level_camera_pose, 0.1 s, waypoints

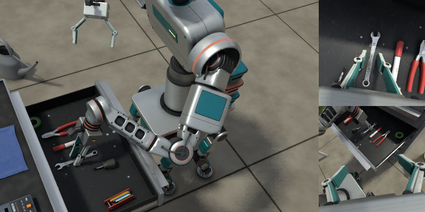R -191 1143 1326, -5 73 -68, -100 1 8, 144. L -228 1376 924, -36 91 -19, -47 0 88, 35. Camera 1398, 6 75 66, 100 -7 0
R452786581495573432400501508144 L443844481464591481453500588035

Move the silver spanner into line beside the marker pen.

L446837482
